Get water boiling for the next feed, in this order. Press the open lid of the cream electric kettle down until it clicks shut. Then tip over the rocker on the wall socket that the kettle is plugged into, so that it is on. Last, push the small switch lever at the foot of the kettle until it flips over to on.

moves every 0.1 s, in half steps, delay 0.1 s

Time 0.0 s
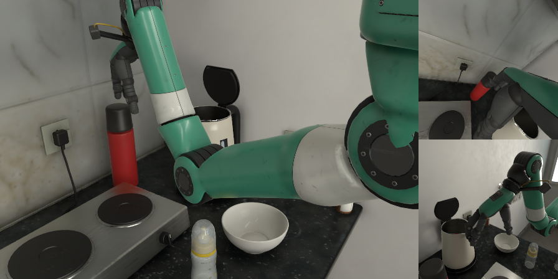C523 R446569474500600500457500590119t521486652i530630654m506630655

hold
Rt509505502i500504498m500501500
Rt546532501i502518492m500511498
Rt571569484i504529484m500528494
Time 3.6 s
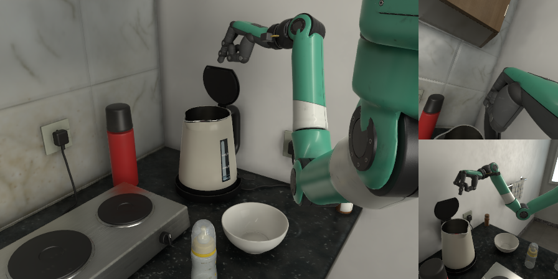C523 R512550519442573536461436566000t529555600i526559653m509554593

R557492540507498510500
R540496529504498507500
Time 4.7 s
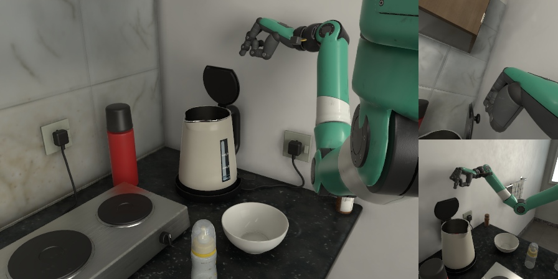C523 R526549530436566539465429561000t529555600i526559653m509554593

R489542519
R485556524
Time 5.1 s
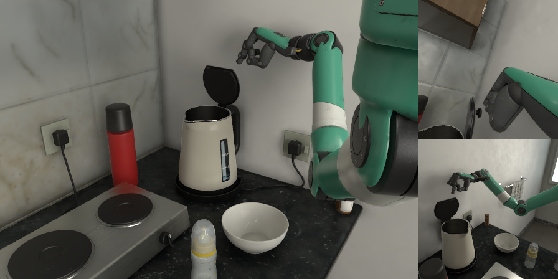C523 R524557534435566539465429561000t529555600i526559653m509554593

R481542496
R475526480502502499500
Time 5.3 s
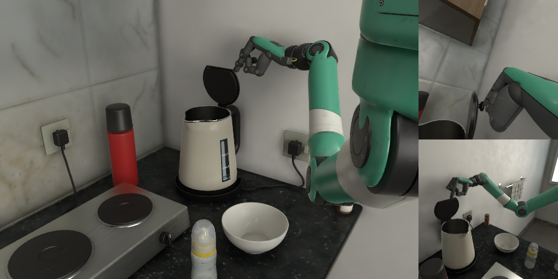C523 R522563535435566539465429561000t529555600i526559653m509554593

R470516469505502497500
R468512461507502493500
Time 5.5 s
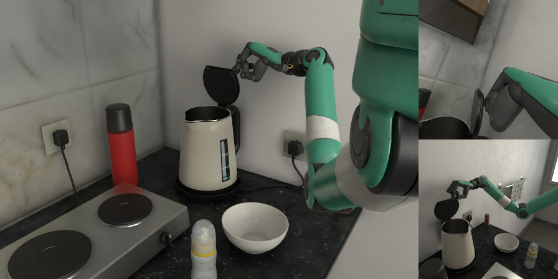C523 R519566533436566540465429561000t529555600i526559653m509554593

R465514456513506487500
R462520453518508484500
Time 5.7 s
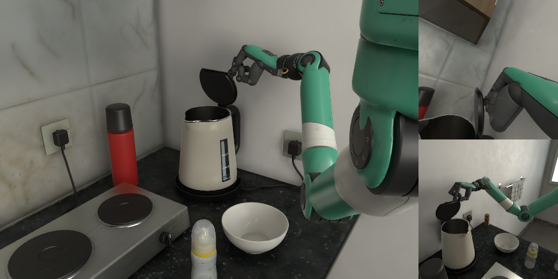C523 R516568529438566542464428560000t529555600i526559654m509554593

R465528456520508480500
R468532461524510478500
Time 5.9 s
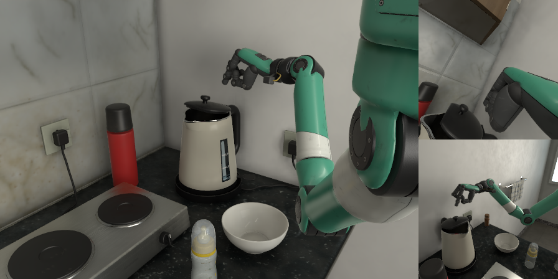C523 R512570524444567549461427556000t529555600i526559653m509554593

R470536465525510476500
R474540467523510476500
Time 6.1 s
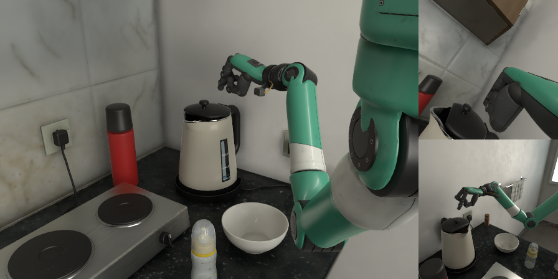C523 R509574520452567557457425551000t529555600i526559654m509554593

R478542474522508479500
R480542477518506484500
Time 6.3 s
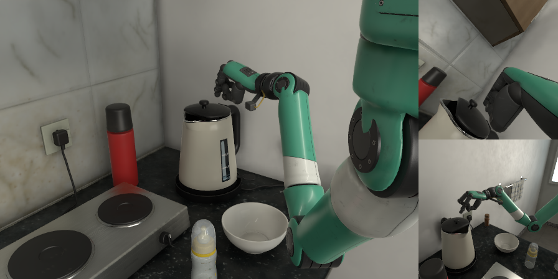C523 R506578517460565565452425546000t529555600i526559653m509554593

R486540483511504488500
R491536489507504493500
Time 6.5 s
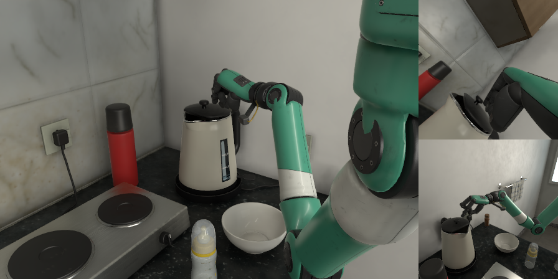C523 R504583514466563570448426542000t529555600i526559653m509554593

R494532494
R497530495
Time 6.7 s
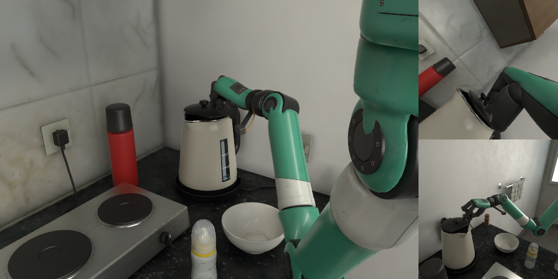C523 R503587513469562573446426540000t529555600i526559654m509554593

R501528497
R499534498
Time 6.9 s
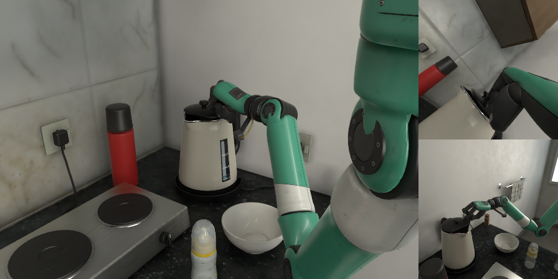C523 R503589513470561573446425540000t529555600i525561654m509554593

R498536501i500497499
R497536502i501496499
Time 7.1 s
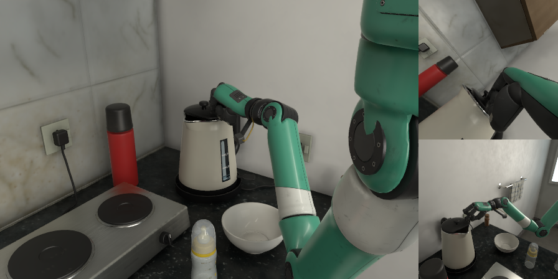C523 R503591512470560574447425539000t529555600i525565655m509554593

R496534505i502491497
Ri502488497
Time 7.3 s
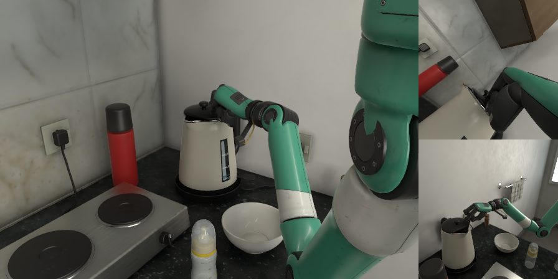C523 R504591511469560574447425539000t529555600i524568656m509554593

Ri502486496
Ri502485496
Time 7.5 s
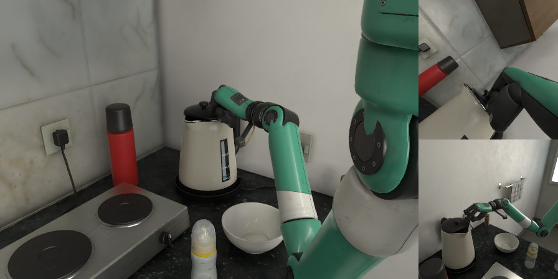C523 R504591511469559574447424539000t529555600i524568656m509554593

R494530509i503485495
R495520508i503484495
R499510506i502486496
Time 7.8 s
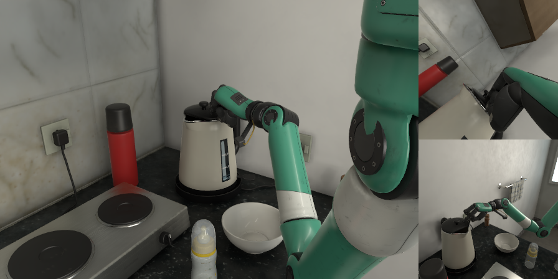C523 R504591512469559574447424538000t529555600i525567656m509554593

R514496503495500496500i502484495
R532486498497502495500
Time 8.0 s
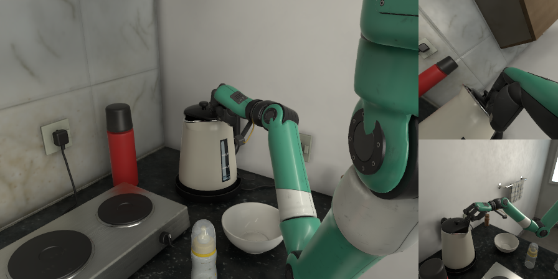C523 R504591512469560574447425539000t529555600i525564655m509554593

R558488494501506494500i503486495
R574496490504508495500
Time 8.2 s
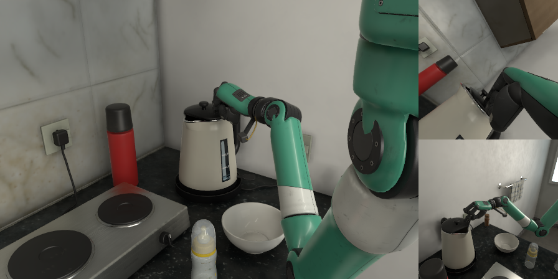C523 R507589512471561573446426540000t529554600i526556652m509554593

R581510488502508496500i499503501
R582522487501508494500i498504501
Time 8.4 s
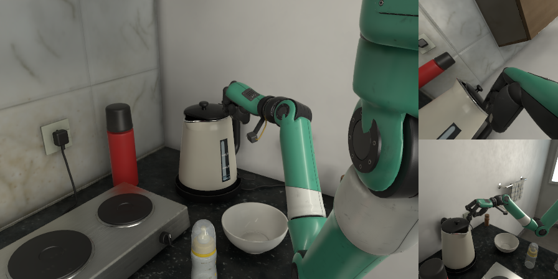C523 R515589511474561575446426541000t529554600i528554652m509554593

R583530489503508493500
R585532488504508495500i499503501
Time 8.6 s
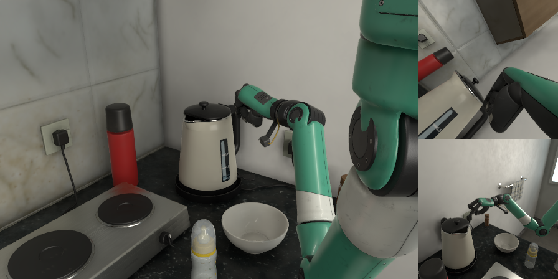C523 R524591509477561576446427542000t529554600i526556652m509554593

R583534489502508496500i500500501
R583536489502508496500
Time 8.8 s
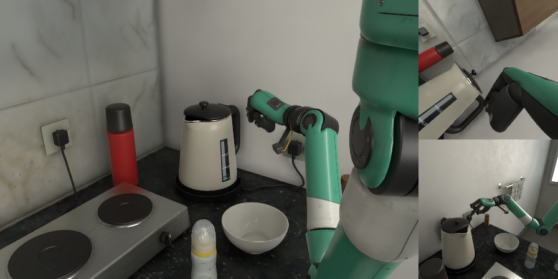C523 R534595508481560578446427542000t529555600i526558653m509554593

R582536490504508495500
R580536491501508494500i500501500
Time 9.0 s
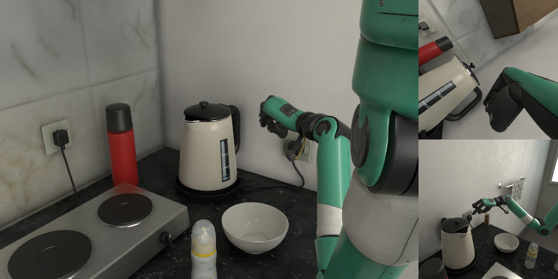C523 R543599507484559579446428543000t529554600i526560654m509554593

R578536495501506494500i500501500
R575538499502506496500
